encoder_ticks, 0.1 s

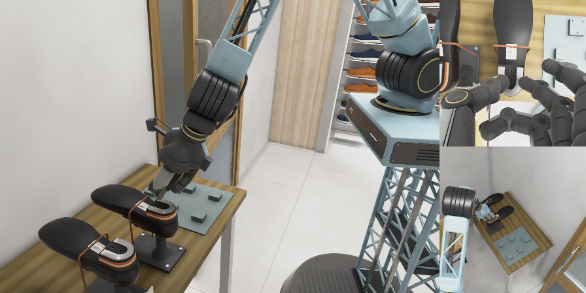R joints -23 38 14 110 115 -32 19, 691 304 218, 42 -15 -89, -33 -94 0, 13, tips 0 -17 175, 30 51 178, 0 19 178, -30 -25 119. Torso joints 607. Camera 514 920 648, 7 -89 -45, -100 -9 3
1783,2481,2202,3303,3352,1680,2264,13,0,-17,175,30,51,178,0,19,178,-30,-25,119,607

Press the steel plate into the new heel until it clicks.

1794,2466,2216,3303,3372,1667,2240,14,0,-18,175,30,51,178,0,19,178,-30,-25,119,607
